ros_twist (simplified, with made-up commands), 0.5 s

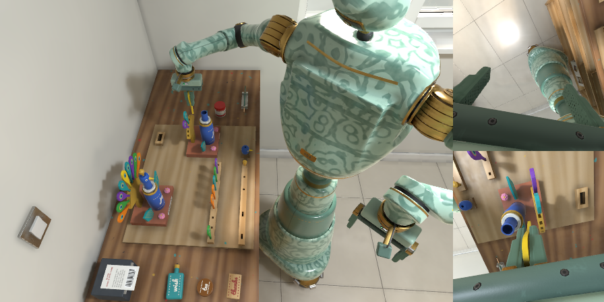R 222 -503 280, 6 6 -100, 66 -75 0, 6. L 291 288 387, 0 0 -100, 0 -100 0, 110. Base. Camera 709 253 1126, -39 -45 -80, -71 70 -5

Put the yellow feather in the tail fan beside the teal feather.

right_twist: {linear: {x: 0.023, y: -0.031, z: -0.074}, angular: {x: 0.01, y: 0.00, z: 0.00}}
right_gripper: {position: 0.006}
left_twist: {linear: {x: 0.000, y: 0.000, z: 0.000}, angular: {x: 0.00, y: 0.00, z: 0.00}}
left_gripper: {position: 0.110}
cmd_vel: {linear: {x: 0.000, y: 0.000}, angular: {z: 0.000}}
